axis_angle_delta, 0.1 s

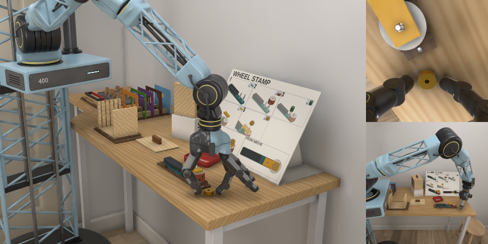R 837 68 25, 0 0 -100, 66 75 0, 36, tips 0 -31 175, 30 124 157, 0 29 178, -30 123 158. Base. Camera 1678 -856 609, -68 67 -30, 70 71 0

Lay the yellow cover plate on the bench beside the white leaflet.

position: 0.0 0.0 1.4; rotation: 0.00 0.02 -1.00 0.5; gripper: 3.7; thumb: 0.0 -0.1 0.0; index: 0.0 0.1 -0.1; middle: 0.0 0.0 0.0; ring: 0.0 0.2 -0.2
